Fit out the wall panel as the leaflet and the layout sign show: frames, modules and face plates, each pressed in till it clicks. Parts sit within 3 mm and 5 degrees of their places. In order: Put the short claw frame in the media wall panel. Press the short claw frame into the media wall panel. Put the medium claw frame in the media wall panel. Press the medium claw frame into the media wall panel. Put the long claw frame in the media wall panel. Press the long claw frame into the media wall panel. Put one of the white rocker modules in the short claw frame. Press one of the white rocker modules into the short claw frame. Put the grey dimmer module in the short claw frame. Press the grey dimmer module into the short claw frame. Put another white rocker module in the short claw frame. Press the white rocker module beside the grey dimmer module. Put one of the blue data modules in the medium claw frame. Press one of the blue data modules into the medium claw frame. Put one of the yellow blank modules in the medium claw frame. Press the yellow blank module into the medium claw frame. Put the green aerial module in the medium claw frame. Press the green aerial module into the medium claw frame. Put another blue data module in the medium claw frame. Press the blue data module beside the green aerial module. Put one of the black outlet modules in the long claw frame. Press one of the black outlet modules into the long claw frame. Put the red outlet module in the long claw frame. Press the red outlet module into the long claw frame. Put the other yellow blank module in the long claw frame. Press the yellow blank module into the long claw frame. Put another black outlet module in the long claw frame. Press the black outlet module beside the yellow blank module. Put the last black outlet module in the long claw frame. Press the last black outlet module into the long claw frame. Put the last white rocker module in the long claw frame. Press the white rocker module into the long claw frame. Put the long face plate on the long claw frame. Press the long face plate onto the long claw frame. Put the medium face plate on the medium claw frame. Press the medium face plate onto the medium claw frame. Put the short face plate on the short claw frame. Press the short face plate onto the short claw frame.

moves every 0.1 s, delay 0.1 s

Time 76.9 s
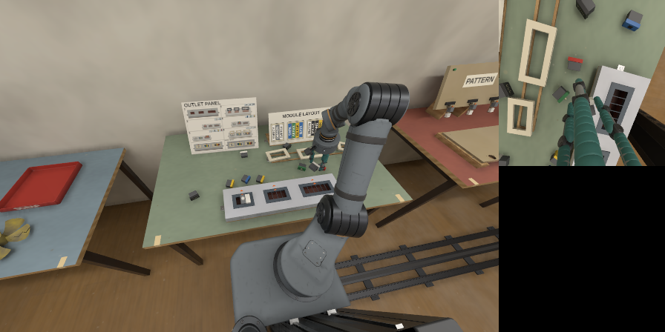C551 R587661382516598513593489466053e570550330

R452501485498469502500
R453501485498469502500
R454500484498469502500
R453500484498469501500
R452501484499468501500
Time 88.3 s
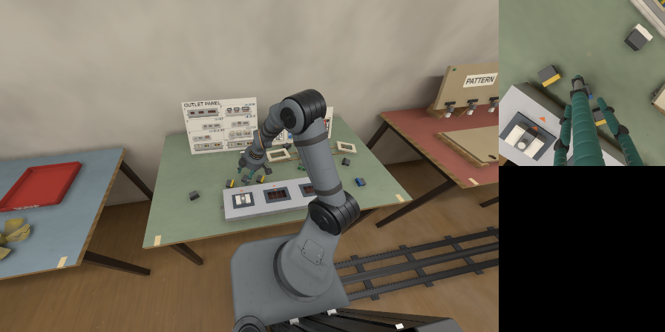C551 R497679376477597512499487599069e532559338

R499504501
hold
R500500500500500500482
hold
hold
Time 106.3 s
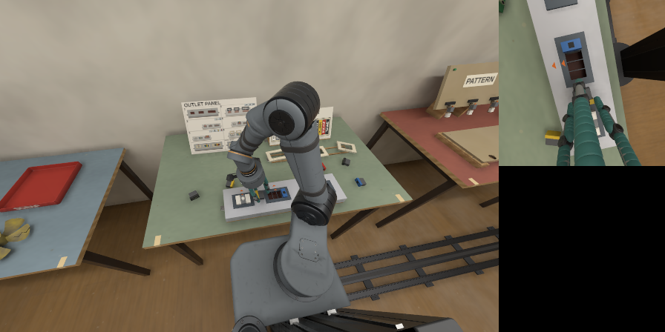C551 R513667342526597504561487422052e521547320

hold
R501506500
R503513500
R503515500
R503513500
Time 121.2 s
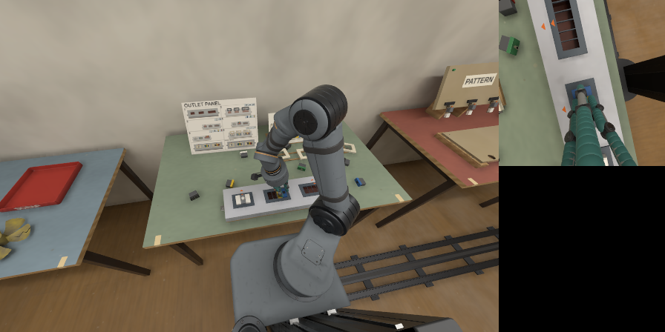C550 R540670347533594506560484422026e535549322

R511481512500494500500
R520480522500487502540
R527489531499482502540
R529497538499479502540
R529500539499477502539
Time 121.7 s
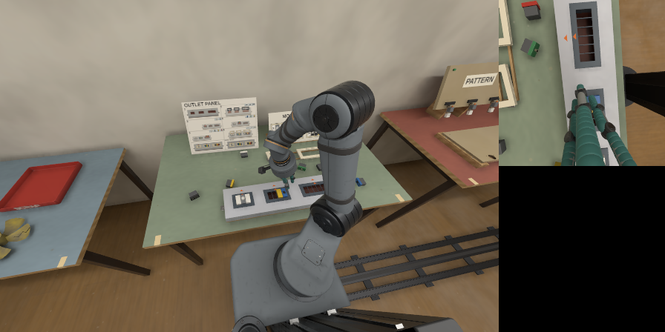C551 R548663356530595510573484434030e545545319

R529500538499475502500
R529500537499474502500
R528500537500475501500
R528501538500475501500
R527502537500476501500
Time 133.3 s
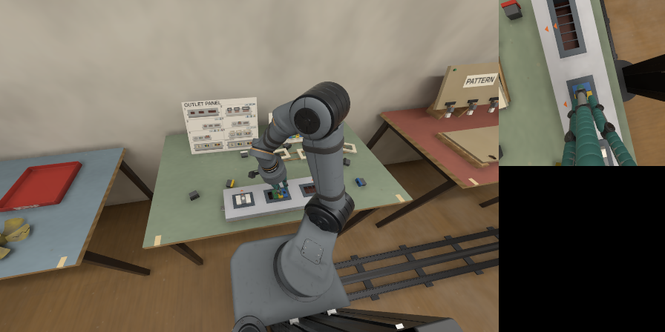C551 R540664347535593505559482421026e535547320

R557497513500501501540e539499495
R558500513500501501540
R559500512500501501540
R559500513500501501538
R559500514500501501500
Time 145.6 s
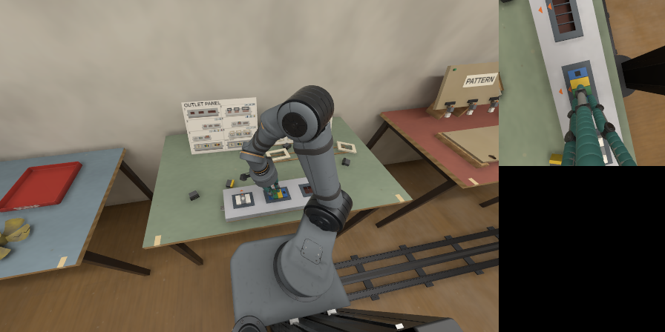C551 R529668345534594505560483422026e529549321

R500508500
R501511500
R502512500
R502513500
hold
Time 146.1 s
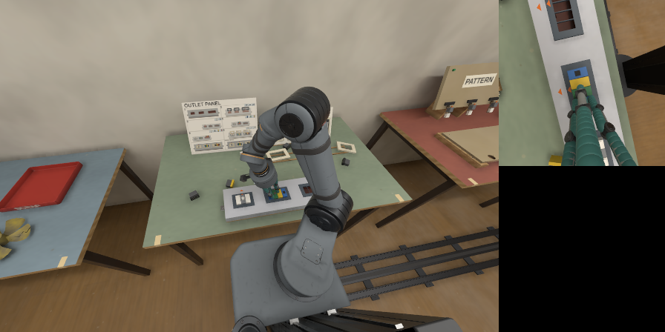C550 R528670346533594506560484422026e527550323

hold
R502499500
R499487500500499499500
R484480501500492501500
R467481501499483503500
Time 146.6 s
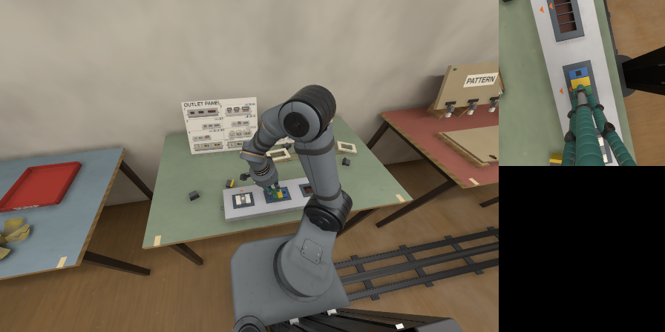C551 R528666345533594506562483423026e529549320

R455490502498477504500
R450498503497474505540
R450501503497473504540
R451501502497472504540
R451501502497471504539
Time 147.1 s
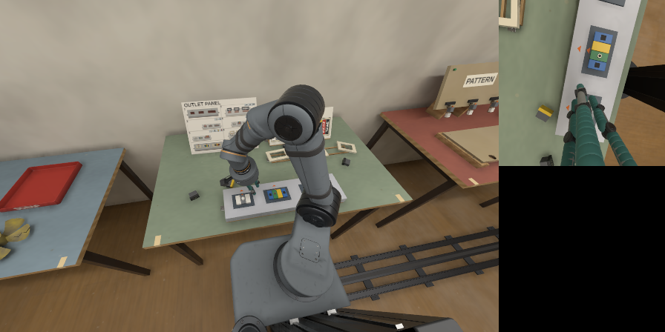C551 R503663347521597515591487460033e523547317

R451501502498469503500
R451501502499469502500
R452500502499469501500
R451500501500469500500
R450500500501469500500
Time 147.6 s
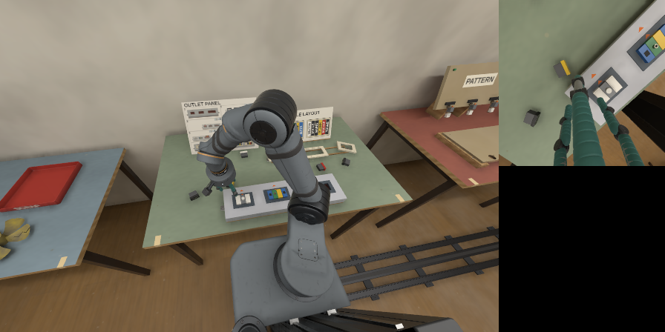C551 R476663348507598519598489517068e511549317

R450500500501470501500
R449499499502470501500
R449500499502471501500
R449502499502473501500
R451508500502475501500
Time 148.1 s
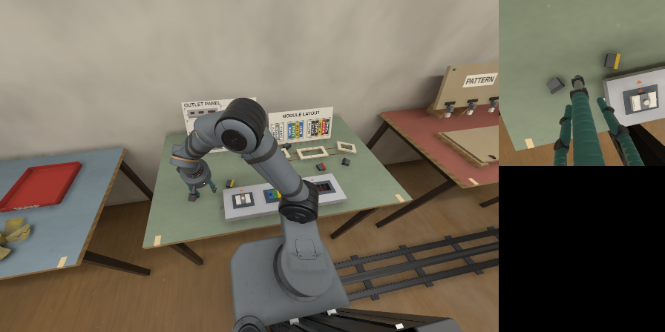C551 R448663348495597523573488567068e496554317

R457514501502478501500
R473519503501485502500
R487520504501491502500
R497512503
R500504501500499501500
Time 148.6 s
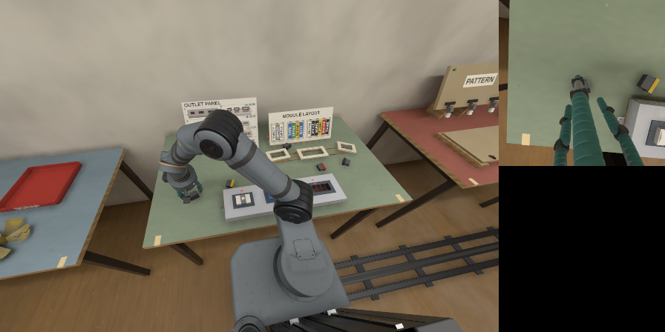C551 R432672349488597522550487585068e484561319

R500500500
hold
R500502501
R499511502e497511503
R498520504500501500500
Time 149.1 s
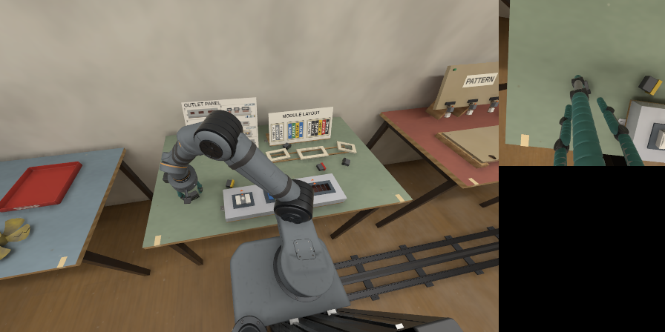C551 R432673350487597522550487586068e484562319

R498523505
R497521505
R498513503
hold
hold
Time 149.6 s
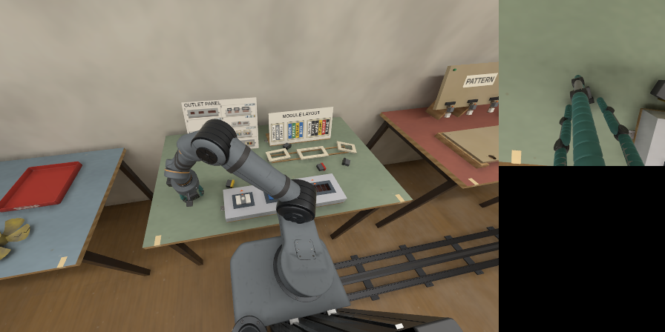C551 R431683352487597522551487585068e480569322

R500499500500500500483
R500500500
hold
hold
hold
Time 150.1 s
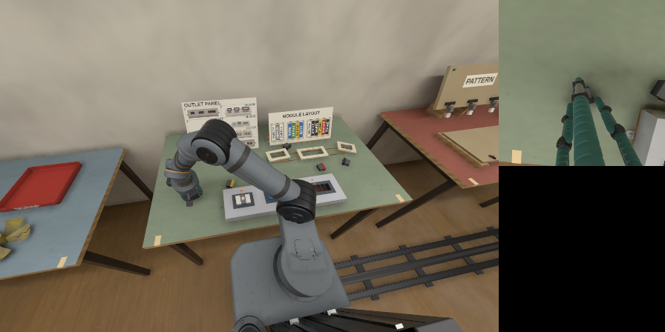C551 R431682352487597522551487585054e480569322

hold
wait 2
R500487500500502500500
R503474500500504500500
R513464501499509500500
R525461502499514499500
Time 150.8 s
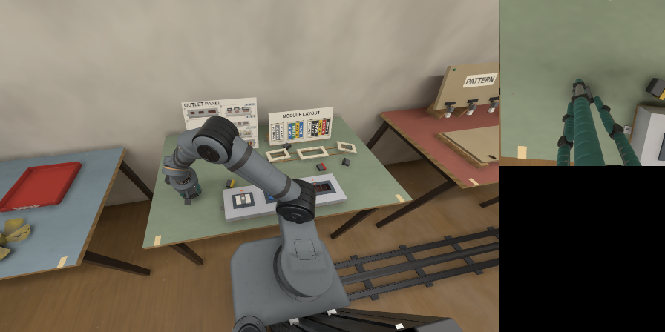C551 R431677352488597523553487584053e482566321

R540468502498518499500
R550478502498520499500
R556488502498522499500
R557495502498523499500
R556499501498524499500
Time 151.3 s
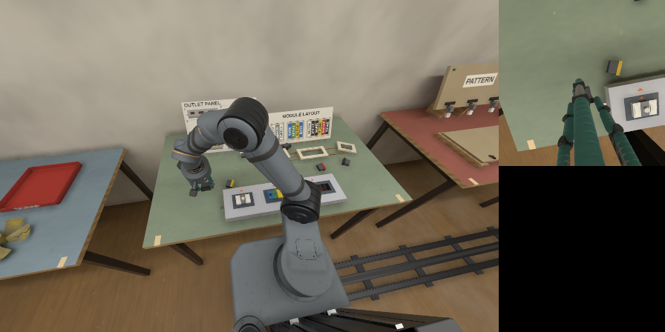C551 R453662352495597522578490562053e499554319

R556500501498525499500
R556501501498525499500
R556501500498525499500
R554500499499525499500
R554500499500525499500
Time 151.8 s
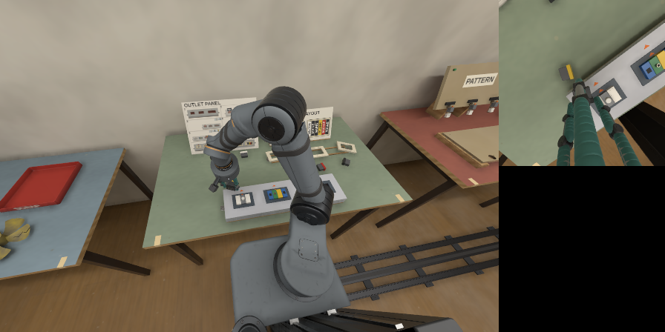C551 R483662352505598519598491520053e517548318

R554500499500525499500
R554500499500526499500
R554500499500525499500
R554500498501524498500
R554500498501524498500
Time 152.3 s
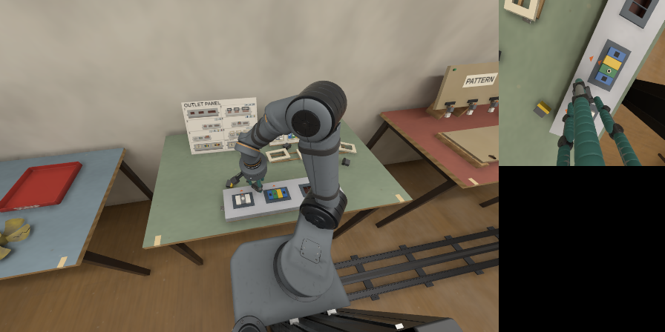C551 R513662351514598514596491472053e533545316

R554500498501523498500
R555500498501522497500e526501496
R555500498501521497500e527502495
R552502498500518498500e524501498
R547506499500516498500e519503503
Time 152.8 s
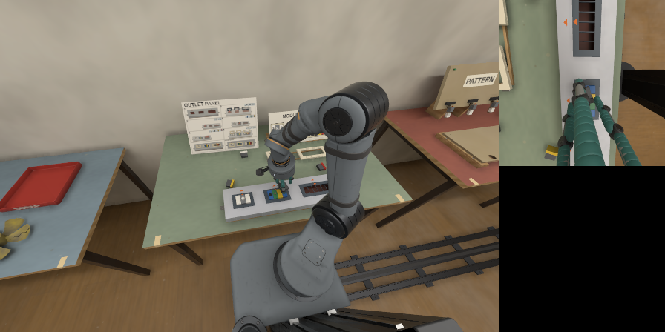C551 R543661350522597508575489434053e548544313

R530513500500511498500e510508508
R515517499500506498500e501510511
R504511499501502499500
R500504500
hold
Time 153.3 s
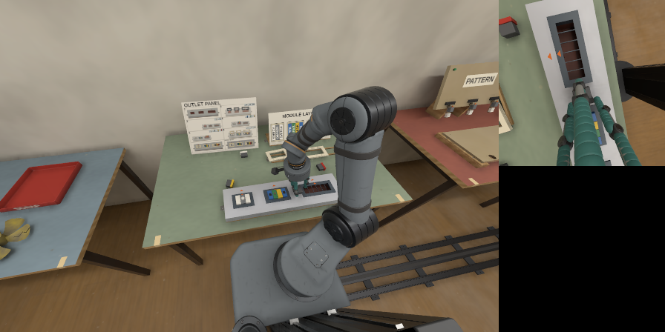C551 R558667349525597504561487422053e554547317

hold
R501506502
R503511502
R506508502
R508502501
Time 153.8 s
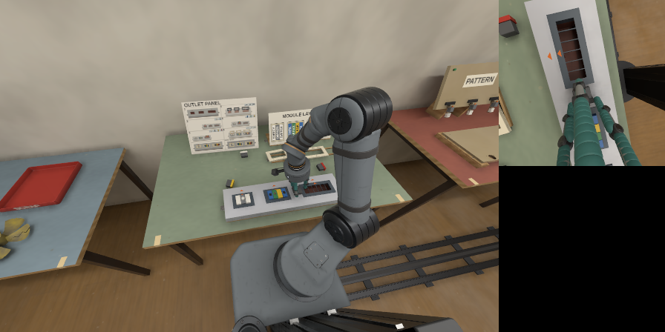C551 R559670350525597504561487422053e553548319

R509497501500500499500
R512492502500501497500
R514491502500501496497
R515493502501500496500
R516496502501500495500
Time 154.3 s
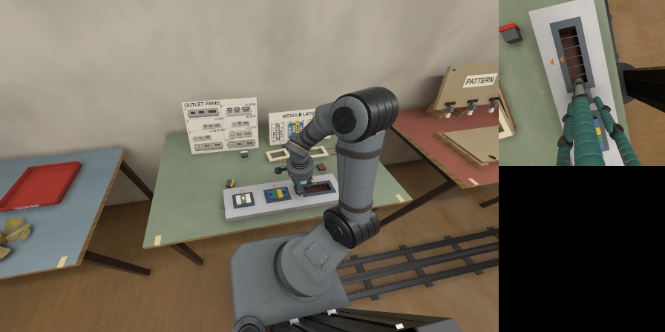C551 R563667351527596504561486422053e556547318

R517499503501500495500
R517502503500500496500
R514504502500500496500
R508504501
hold
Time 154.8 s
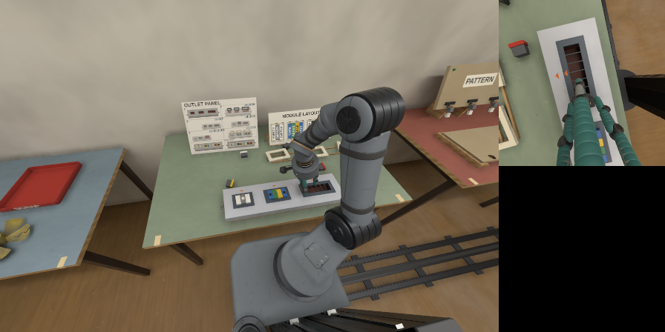C551 R570666352532594505560484422053e557547317

hold
R512498502500500499494
R523494504500500498500
R535494506500500498500
R543497507501500497500
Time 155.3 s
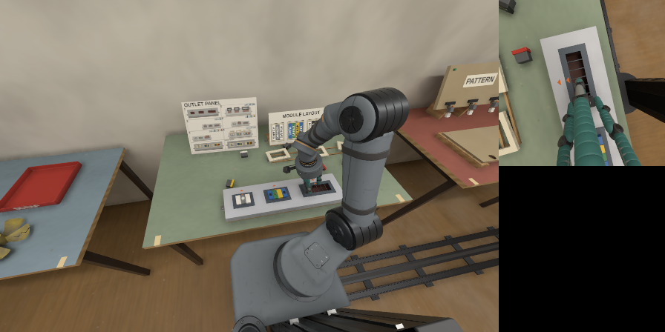C551 R575665352534594505559482422052e560547316

R547499508501500497500
R546499508501500497500
R537501506501500497500
R526502504
R514501503
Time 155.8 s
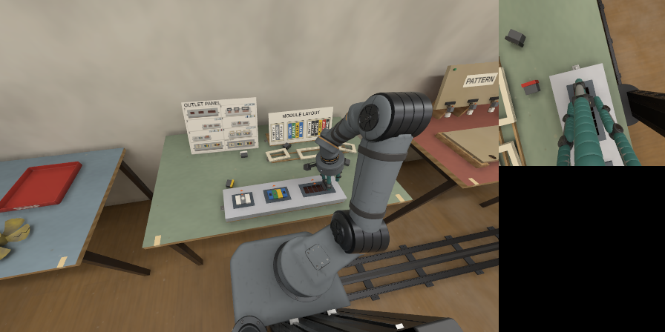C551 R598665355538592505558480421052e570549317

hold
hold
hold
hold
hold
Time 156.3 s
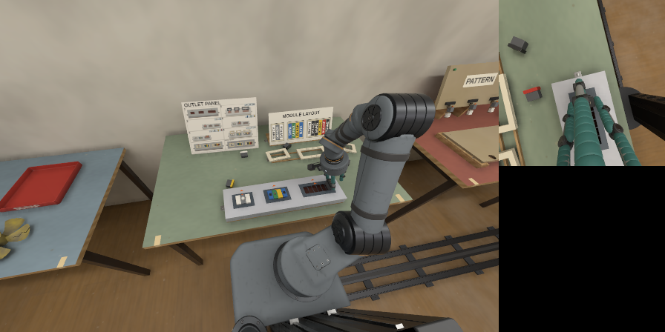C551 R602665356539592506558480421052e572549317

R500501500
R500502501500500501500
R500503501
R500503500500500501500
R499504500
R500505500
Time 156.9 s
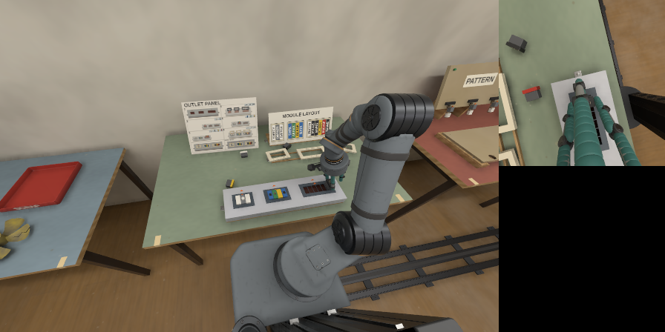C551 R602666356538592506559481421052e573550318

R500506500
R500506500
R500506500
R500506500
R500505500
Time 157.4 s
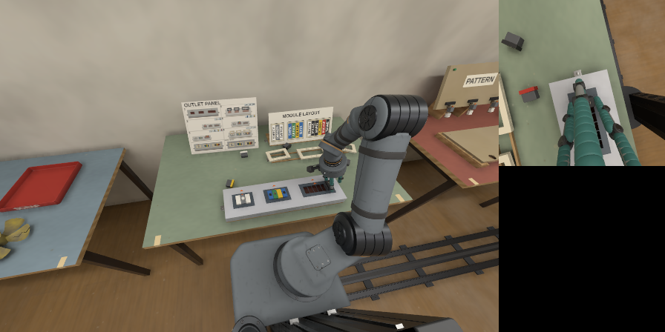C551 R602670356538592506558481421052e573551320

hold
hold
hold
R500500500500500500510
R500501500500500500508
hold
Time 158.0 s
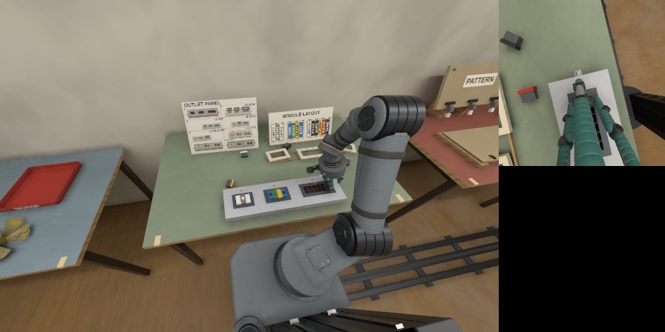C551 R602671356538592506559481421054e573552321

hold
R499496500
R499491500
R499491500
R499495500
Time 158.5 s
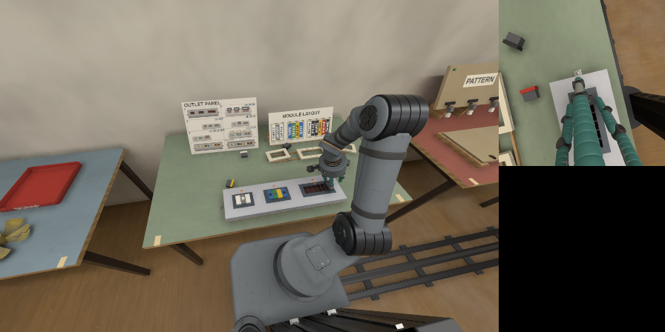C551 R602668356538592506559481421060e573551320

hold
hold
R500501500500500500466
hold
R500500500
hold
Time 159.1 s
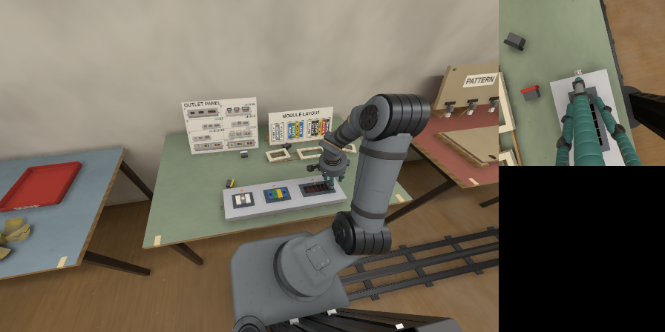C551 R601668356538592506559481421055e573550319

hold
hold
hold
hold
R500503500
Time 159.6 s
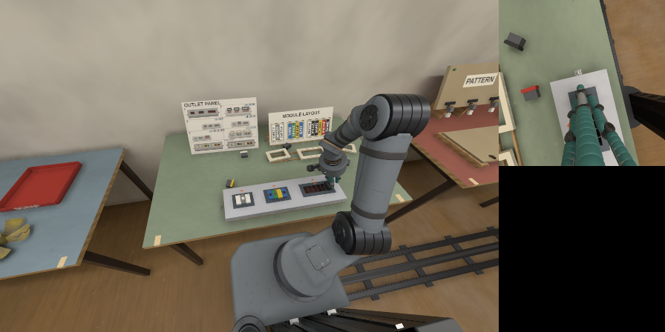C551 R601668356538592506559481421026e573550319

R500507500
R501510500
R502511500
R502513500
hold
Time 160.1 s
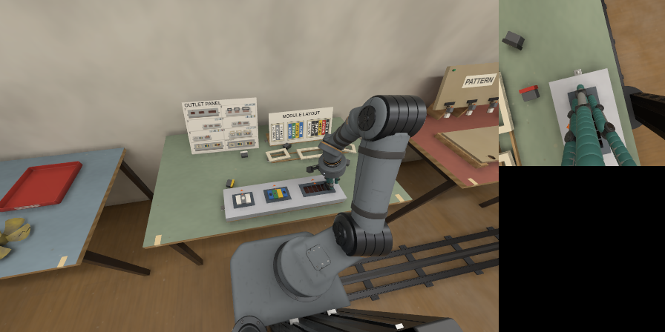C550 R602670357538592507559482421026e573552321

hold
R502499500499500500500
R502487502499498501500
R503481508498486503500
R502483513498474507500
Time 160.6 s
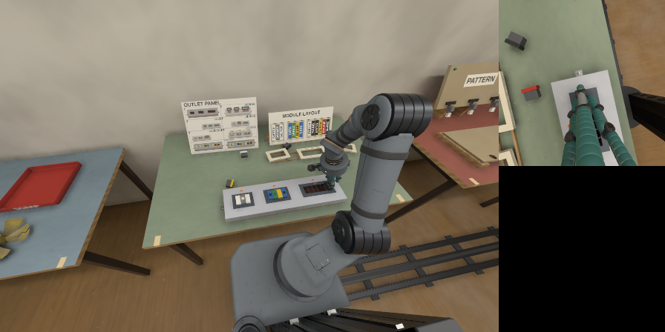C551 R602666357536593507562481424026e573550318

R503491518497469508500
R503497522496468507500
R502500522496467505540
R501500521496464504540
R501500520496462504540
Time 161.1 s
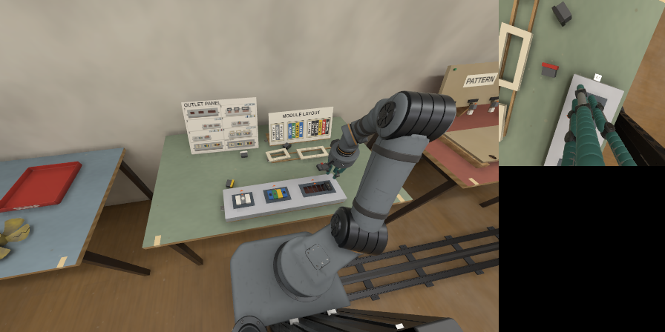C551 R604663367517597516595488473027e579548316

R500501521497459503539
R499501521498457501500
R498500519499456500500
R498500518499456500500
R498501517499456500500
